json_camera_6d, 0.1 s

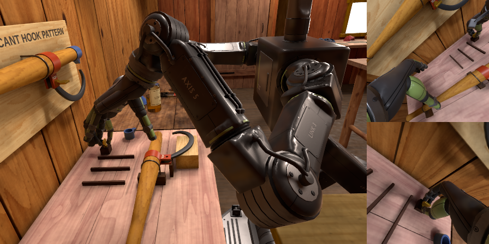R -291 70 870, 5 90 44, -100 4 3, 12, tips 15 33 125, 23 60 126, 6 59 126, -10 40 66, -22 39 59. L -125 29 499, 5 90 44, 100 -1 -9, 96, tips 15 12 123, 21 -106 124, 4 -106 125, -13 -107 122, -28 -104 102. Base. Camera 1232, -5 -90 -43
{"right": {"position": [-0.291, 0.070, 0.870], "rotation": [-0.010, 0.437, -0.899, -0.999, 0.042, 0.031], "gripper": 0.012, "thumb": [0.015, 0.033, 0.125], "index": [0.023, 0.060, 0.126], "middle": [0.006, 0.059, 0.126], "ring": [-0.010, 0.040, 0.066], "little": [-0.022, 0.039, 0.059]}, "left": {"position": [-0.125, 0.029, 0.499], "rotation": [0.072, -0.438, 0.896, 0.996, -0.012, -0.086], "gripper": 0.096, "thumb": [0.015, 0.012, 0.123], "index": [0.021, -0.106, 0.124], "middle": [0.004, -0.106, 0.125], "ring": [-0.013, -0.107, 0.122], "little": [-0.028, -0.104, 0.102]}, "base": [0.000, 0.000, 0.000]}

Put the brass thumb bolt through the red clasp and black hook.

{"right": {"position": [-0.291, 0.070, 0.870], "rotation": [-0.010, 0.437, -0.899, -0.999, 0.042, 0.031], "gripper": 0.001, "thumb": [0.015, 0.037, 0.125], "index": [0.023, 0.054, 0.126], "middle": [0.006, 0.053, 0.126], "ring": [-0.010, 0.040, 0.065], "little": [-0.021, 0.039, 0.059]}, "left": {"position": [-0.125, 0.029, 0.499], "rotation": [0.072, -0.438, 0.896, 0.996, -0.013, -0.086], "gripper": 0.096, "thumb": [0.015, 0.012, 0.123], "index": [0.021, -0.106, 0.124], "middle": [0.004, -0.106, 0.125], "ring": [-0.013, -0.107, 0.122], "little": [-0.028, -0.104, 0.102]}, "base": [0.000, 0.000, 0.000]}
